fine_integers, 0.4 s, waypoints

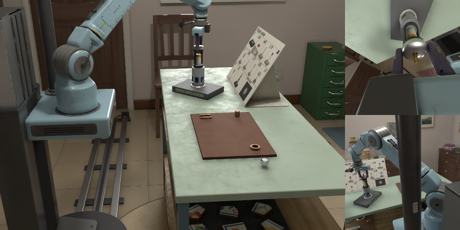R 565 366 220, -1 0 -100, -34 -94 0, 47. Base. Camera 328 -1369 612, 6 92 -39, 100 -7 -1
56498,36587,21979,-30939,5359,96,4730,0,0,0

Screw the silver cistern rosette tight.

56884,36361,21979,-30251,8444,107,4647,-8,62,4
